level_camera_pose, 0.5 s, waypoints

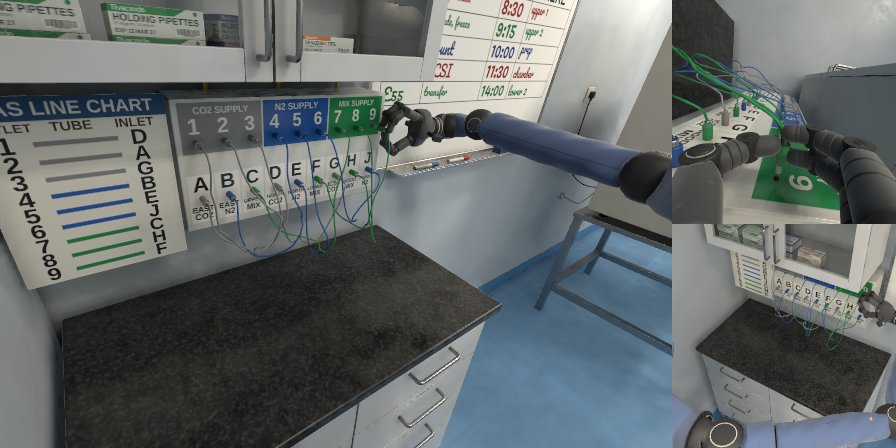R 147 214 969, -86 -1 -52, 7 -99 -10, 3, tips 0 -15 158, 15 7 160, -15 13 160. Base. Camera 644, 3 47 88, 100 -7 0
R537553492414499448507401490003t500500500i500500500m500500500 B500500500

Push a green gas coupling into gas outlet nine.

R536554492414499449507401490000t500513493i500488493m500488494
